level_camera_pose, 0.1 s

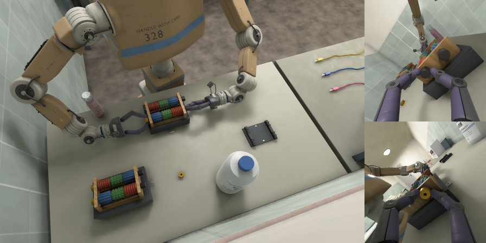R -165 808 408, 95 0 31, 21 73 -65, 20, tips 0 -19 146, 0 18 147. L 24 807 471, -95 0 -31, -21 73 65, 18, tips 0 18 146, 0 -17 146. Base. Camera 882, 0 90 45, 100 0 0
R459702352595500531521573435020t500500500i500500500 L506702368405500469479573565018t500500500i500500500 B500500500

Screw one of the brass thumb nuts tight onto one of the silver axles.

R459702352595500531527547416026t500495500i500504500 L506702368405500469473546584025t500504500i500495500
